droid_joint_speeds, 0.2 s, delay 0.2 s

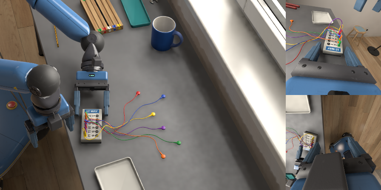R joints 0 29 83 0 -112 32, 594 -218 116, -1 -1 -100, -53 -85 1, 94. L joints -11 19 56 72 -49 90, 617 -50 22, 44 -81 -39, -88 -47 0, 77. Torso joints 695. Camera 1061 -761 1205, -22 57 -79, 90 44 6

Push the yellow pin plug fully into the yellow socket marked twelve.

[0.00, 0.00, 0.01, 0.00, 0.00, 0.00, 0.00, 0.06, -0.12, 0.24, -0.10, -0.09, 0.13, 0.19, 0.000]
